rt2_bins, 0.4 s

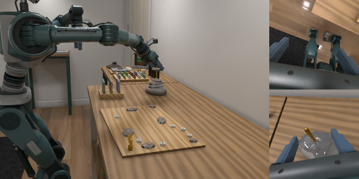R 706 -98 152, 69 13 -71, 19 -98 0, 74. L 309 170 250, 0 0 -100, 0 -100 0, 110. Base. Camera 19 -1359 387, 39 89 -25, 92 -39 2

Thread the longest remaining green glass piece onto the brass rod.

0 127 127 96 128 128 128 113 128 128 128 128 128 128 0 128 128 128
